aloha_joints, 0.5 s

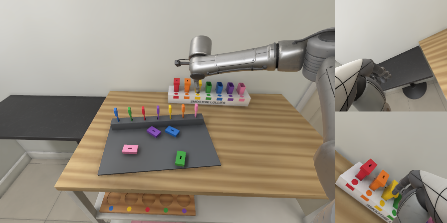R joints 88 68 -94 99 59 -70 82, 744 -374 957, -4 -13 -99, 91 -41 2, 60, tips 10 -1 134, 16 103 135, 7 47 80, -11 43 71. L joints 61 89 -31 129 82 -85 57, 561 353 1128, 0 0 -100, -100 0 0, 104, tips 9 10 133, 25 -112 135, 7 -113 135, -11 -113 131. Torso joints 640. Base. Head -18 39. Camera 136 -26 1349, 73 -24 -63, -31 -95 0
[1.062, 1.553, -0.542, 2.248, 1.426, -1.482, 0.992, 1.00, 0.009, 0.010, 0.133, 0.025, -0.112, 0.135, 0.007, -0.113, 0.135, -0.011, -0.113, 0.131, 1.538, 1.185, -1.644, 1.736, 1.022, -1.225, 1.430, 0.58, 0.010, -0.001, 0.134, 0.016, 0.103, 0.135, 0.007, 0.047, 0.080, -0.011, 0.043, 0.071, 0.640, 0.000, 0.000, 0.000, -0.318, 0.683]

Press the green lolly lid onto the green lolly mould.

[1.063, 1.552, -0.542, 2.246, 1.426, -1.483, 0.991, 1.00, 0.009, 0.010, 0.133, 0.025, -0.112, 0.135, 0.007, -0.113, 0.135, -0.011, -0.113, 0.131, 1.608, 1.135, -1.679, 2.128, 1.048, -1.630, 1.715, 0.58, 0.010, -0.002, 0.134, 0.016, 0.103, 0.135, 0.007, 0.047, 0.080, -0.011, 0.043, 0.071, 0.639, 0.000, 0.000, 0.000, -0.316, 0.684]
